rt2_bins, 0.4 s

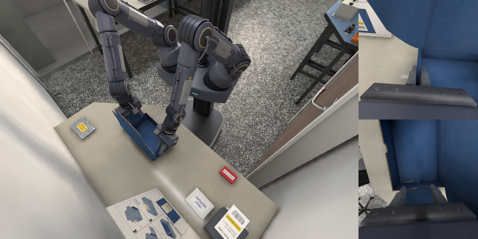R 477 -135 77, 2 9 -100, 97 -25 0, 64. L 550 64 49, 56 -11 -82, -26 -97 -4, 9. Base. Camera 767 327 839, -45 -29 -85, -50 86 -3

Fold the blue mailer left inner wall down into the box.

0 128 128 128 128 128 128 105 128 128 125 130 127 128 255 128 128 128
